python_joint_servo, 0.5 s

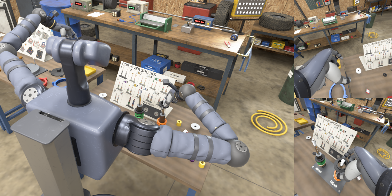R joints 60 70 -54 127 77 -58 55, 468 -181 1015, -8 45 -89, 99 17 0, 34, tips 15 13 124, 15 79 125, 6 45 63, -10 42 56, -22 42 51. L joints 128 68 -113 62 124 -72 1, 580 482 1182, 0 -45 -89, -100 1 0, 47, tips 15 -4 124, 15 -89 125, 6 -43 74, -10 -40 66, -21 -39 59. Torso joints 672. Base. Camera -372 -400 1687, 75 29 -60, 39 -92 5
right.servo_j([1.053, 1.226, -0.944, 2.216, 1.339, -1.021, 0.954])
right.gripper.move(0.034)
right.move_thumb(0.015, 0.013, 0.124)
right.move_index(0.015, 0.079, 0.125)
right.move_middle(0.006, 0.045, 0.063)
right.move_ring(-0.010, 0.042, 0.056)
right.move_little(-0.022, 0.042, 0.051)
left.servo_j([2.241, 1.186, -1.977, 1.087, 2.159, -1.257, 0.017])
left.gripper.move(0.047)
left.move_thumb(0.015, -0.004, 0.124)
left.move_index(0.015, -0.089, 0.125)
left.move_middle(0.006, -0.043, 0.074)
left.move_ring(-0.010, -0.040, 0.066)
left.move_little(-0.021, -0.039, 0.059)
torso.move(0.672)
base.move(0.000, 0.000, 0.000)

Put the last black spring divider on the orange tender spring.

right.servo_j([0.950, 1.237, -1.044, 2.207, 1.195, -0.871, 0.965])
right.gripper.move(0.019)
right.move_thumb(0.016, 0.028, 0.122)
right.move_index(0.016, 0.064, 0.123)
right.move_ring(-0.011, 0.043, 0.055)
right.move_little(-0.021, 0.041, 0.052)
left.gripper.move(0.048)
left.move_thumb(0.015, -0.003, 0.124)
left.move_middle(0.006, -0.043, 0.075)
